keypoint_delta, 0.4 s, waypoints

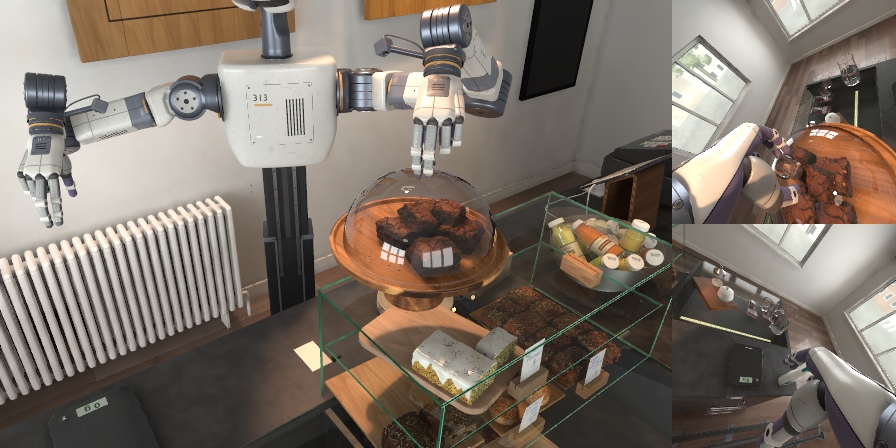R -540 508 940, 0 100 0, 11 0 -99, 96, tips 15 -12 123, 24 105 124, 6 106 125, -10 40 66, -21 39 59. L 143 371 821, 2 100 -7, 24 6 97, 44, tips 15 -17 124, 24 -77 125, 7 -77 125, -10 -40 66, -21 -39 59. Base. Camera 929, -1 51 86, 100 1 0

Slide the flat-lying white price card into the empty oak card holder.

R500501500t500500500i499500500m500500500r500500500l500500501 L498457510t500500500i500500500m500499500r500500500l500500499 B500500500
